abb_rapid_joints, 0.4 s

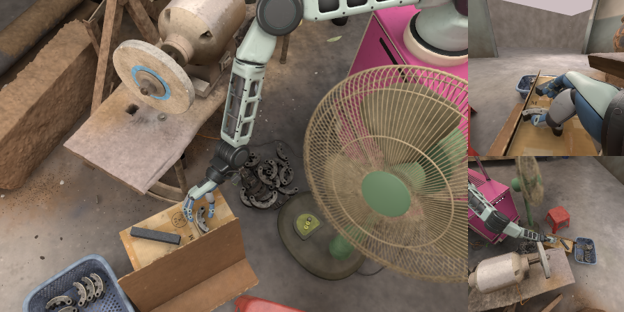R joints 14 95 31 76 -43 -35 27, 1004 150 299, 17 67 -72, 97 1 24, 47, tips 12 9 104, 17 68 106, 3 69 105, -10 71 103, -23 70 92. Camera 1014 559 1362, -13 -48 -87, -97 24 1
MoveAbsJ [13.6,94.5,31.3,76.2,-43.2,-35.2,27.3], vmax, fine, tool0;
g_MoveTo 46.5;
Set_thumb [12.4,9.3,104.3];
Set_index [17.3,67.7,105.7];
Set_middle [3.3,69.1,105.5];
Set_ring [-10.3,71.0,102.6];
Set_little [-22.7,69.8,92.3];

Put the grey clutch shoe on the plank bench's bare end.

MoveAbsJ [13.2,96.9,31.2,73.7,-44.2,-35.2,27.9], vmax, fine, tool0;
g_MoveTo 32.5;
Set_thumb [12.5,17.5,104.3];
Set_index [17.3,61.4,105.7];
Set_middle [3.3,61.0,105.5];
Set_ring [-10.3,62.6,102.6];
Set_little [-23.0,62.7,91.4];
